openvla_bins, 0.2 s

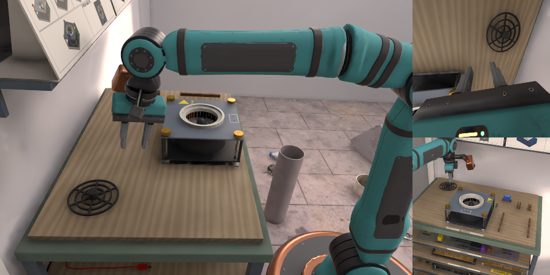R -171 12 716, -24 80 55, -93 -2 -38, 38. Camera 560, 7 -83 -56

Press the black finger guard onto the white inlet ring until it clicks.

99 154 119 128 125 133 89
